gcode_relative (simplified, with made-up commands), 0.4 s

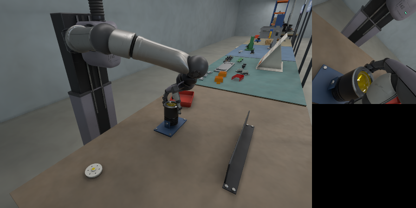R 510 -131 89, 1 0 -100, -89 45 -1, 72, tips 13 -3 104, 20 81 106, 6 81 105, -9 34 55. Base. Camera 734 -656 396, -44 77 -46, 88 48 -2

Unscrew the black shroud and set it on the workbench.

G91 G1 X-0.3 Y-1.1 Z0.7 A-0.4 B-0.3 C-44.1 S71.5
